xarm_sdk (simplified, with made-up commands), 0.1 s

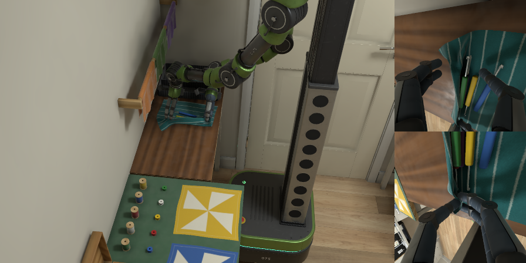R 360 -24 33, 10 52 -85, 0 -85 -53, 0, tips 0 -7 145, 12 4 147, -12 4 146. L 536 -21 47, 14 37 -92, -4 -93 -38, 70, tips 0 45 145, 12 -42 147, -12 -43 147. Base. Camera 181 1669 1506, 10 -73 -68, -99 -13 0
right.set_servo_cartesian([359.9, -24.5, 33.0, -148.1, -5.0, -3.3])
right.set_gripper_position(0)
right.move_thumb(0.0, -7.4, 145.3)
right.move_index(11.5, 3.7, 147.3)
right.move_middle(-11.5, 4.2, 146.1)
left.set_servo_cartesian([535.6, -21.0, 46.6, -157.7, -6.6, -5.3])
left.set_gripper_position(473)
left.move_thumb(0.0, 44.9, 145.5)
left.move_index(11.5, -41.8, 147.1)
left.move_middle(-11.5, -42.8, 147.0)
base.move(0.0, 0.0, 0.0)

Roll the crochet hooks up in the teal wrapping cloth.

right.set_servo_cartesian([360.1, -24.6, 33.1, -148.1, -5.0, -3.4])
right.move_thumb(0.0, 5.9, 139.3)
right.move_index(11.5, -8.3, 141.3)
right.move_middle(-11.5, -4.7, 142.1)
left.set_servo_cartesian([534.7, -19.7, 48.2, -164.3, -6.9, -4.7])
left.set_gripper_position(479)
left.move_thumb(0.0, 45.0, 145.1)
left.move_index(11.5, -43.3, 147.0)
left.move_middle(-11.5, -43.0, 146.6)
base.move(-0.1, 0.1, 0.0)
